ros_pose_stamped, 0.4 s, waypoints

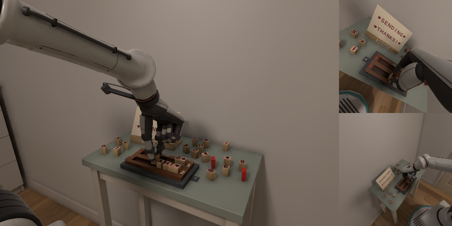R 468 110 887, -15 -7 -99, 93 33 -16, 6, tips 22 47 176, 22 85 178, 9 64 90, -14 61 79, -31 60 72. Base. Camera 115 -397 1238, 60 73 -33, 77 -64 -3
pose: {position: {x: 0.4681, y: 0.1100, z: 0.8867}, orientation: {x: -0.576, y: -0.813, z: 0.072, w: 0.039}}
gripper: {position: 0.0064}
thumb: {thumb_x: 0.0217, thumb_y: 0.0467, thumb_z: 0.1761}
index: {index_x: 0.0222, index_y: 0.0848, index_z: 0.1780}
middle: {middle_x: 0.0091, middle_y: 0.0639, middle_z: 0.0896}
ring: {ring_x: -0.0143, ring_y: 0.0612, ring_z: 0.0793}
little: {little_x: -0.0314, little_y: 0.0598, little_z: 0.0721}
base: {forward: 0.0000, left: 0.0000, turn_left: 0.000}

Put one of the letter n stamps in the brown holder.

pose: {position: {x: 0.4713, y: 0.1055, z: 0.8811}, orientation: {x: -0.572, y: -0.816, z: 0.067, w: 0.038}}
gripper: {position: 0.0000}
thumb: {thumb_x: 0.0225, thumb_y: 0.0561, thumb_z: 0.1737}
index: {index_x: 0.0236, index_y: 0.0747, index_z: 0.1749}
middle: {middle_x: 0.0090, middle_y: 0.0634, middle_z: 0.0900}
ring: {ring_x: -0.0145, ring_y: 0.0615, ring_z: 0.0789}
little: {little_x: -0.0305, little_y: 0.0593, little_z: 0.0725}
base: {forward: 0.0001, left: 0.0000, turn_left: 0.000}
